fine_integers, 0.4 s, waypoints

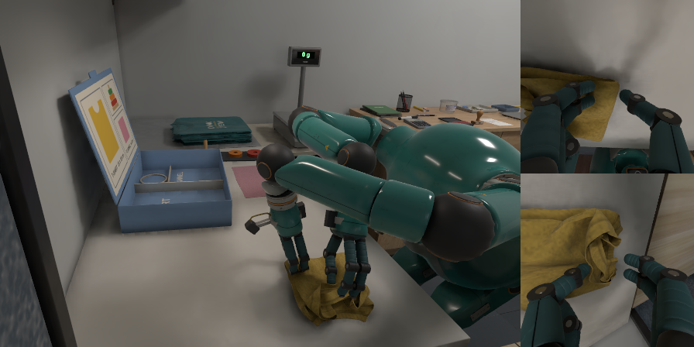R 491 244 810, 23 41 -88, -1 91 42, 45, tips 0 -32 145, 12 31 146, -12 30 146. L 541 132 787, -22 0 -97, 0 -100 0, 33, tips 0 25 145, 12 -24 146, -12 -25 147. Base. Camera 777 671 1243, -25 -88 -40, -97 26 4
49058,24387,81038,663,28408,6325,4549,0,-3210,14520,1151,3059,14637,-1151,3039,14628,54114,13178,78695,-31176,-1,3534,3289,0,2549,14537,1152,-2420,14578,-1152,-2482,14661,0,0,0

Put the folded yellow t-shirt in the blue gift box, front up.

49070,25212,81038,665,28402,6340,4519,0,-3138,14515,1151,3019,14631,-1152,2999,14621,54114,13178,78495,-31187,-3,3538,3343,0,2588,14532,1152,-2520,14678,-1151,-2387,14661,5,-29,-1
